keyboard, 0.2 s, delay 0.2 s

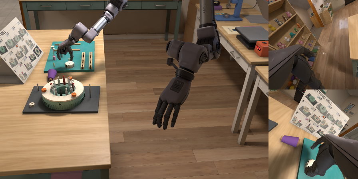R -409 849 1637, 0 100 0, -97 0 25, 40, tips 15 9 125, 24 84 126, 5 43 73, -11 40 65, -27 38 59. L 131 620 794, 0 100 0, 62 0 78, 96, tips 15 12 123, 26 -105 124, 5 -106 125, -16 -106 122, -40 -102 103. Base. Camera 947, 2 55 84, 100 -3 0

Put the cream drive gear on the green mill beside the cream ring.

R> d1 f9 w7 z6
